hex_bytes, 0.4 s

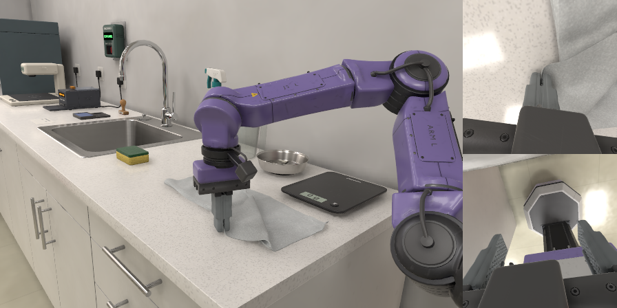R 622 177 479, 0 100 0, 66 0 -75, 94. L -9 313 606, 3 100 1, 95 -3 32, 2. Camera 1238, 1 28 96, 100 -3 0

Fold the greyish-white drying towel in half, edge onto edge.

8008008008008008000007C98EF59A81C7FD8F8FFF
